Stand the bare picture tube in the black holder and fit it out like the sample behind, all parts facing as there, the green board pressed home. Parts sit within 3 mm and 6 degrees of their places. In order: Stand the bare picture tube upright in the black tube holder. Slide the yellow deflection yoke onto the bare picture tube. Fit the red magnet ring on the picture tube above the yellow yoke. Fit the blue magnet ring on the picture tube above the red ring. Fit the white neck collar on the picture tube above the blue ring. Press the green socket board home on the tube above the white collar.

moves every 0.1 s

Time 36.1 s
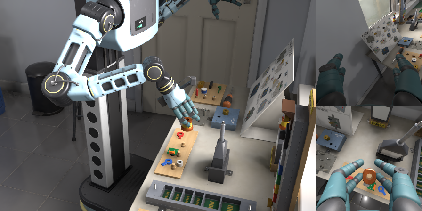C530 R527665518557582501503500400022t519481632i519519631m481522632r481478632e419638516 L583625697554536424417535458112t519566631i519434631m481434631r481566631e492644713

R529446473m500486495r500514495e543493476
R529446473500499500500e545490477
R531451472500499499500m500485495r500515495e546489481
R533460470500498499500e546490485
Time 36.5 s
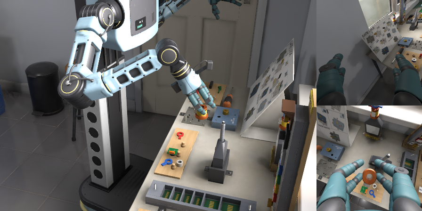C530 R537647509556582503505500400022t519481632i519519631m481522631r481478631e435635508 L583625697554536424417535458112t519566631i519434631m481434631r481566631e492644713

R534473468m500484495r500516495e544492490
R534486468m500483495
R530496473
R522501480r500517494
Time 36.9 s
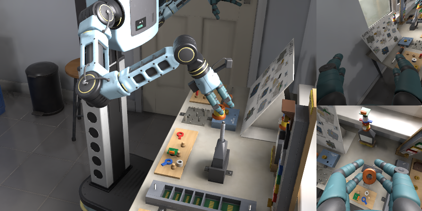C530 R549642498556583504506501400022t519481632i519519631m481522632r481478631e449632505 L583625697554536424417535458112t519566631i519434631m481434631r481566631e492644713

R513502487499500499500m500482494
Rm500481494r500518494
hold
Rm500480494r500519494
Rm500480493
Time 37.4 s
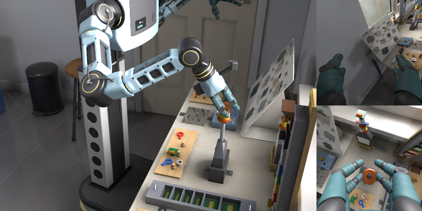C530 R551643496557582503506500400022t519481632i519519631m481522632r481478632e452632505 L583625697554536424417535458112t519566631i519434631m481434631r481566631e492644713

Rr500520493
R499501500m500479493
R499503500500501500500m500479492
R499506500r500521492
R499509501499501500500m500478492r500522492
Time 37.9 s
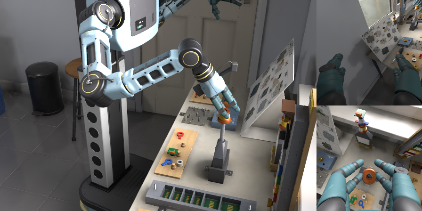C530 R551644496557582503506500400022t519481632i519519631m481521632r481478632e452632506 L583625697554536424417535458112t519566631i519434631m481434631r481566631e492644713

R499513501
R499517500m500477491r500523492
R499521500
R499526500r500524491
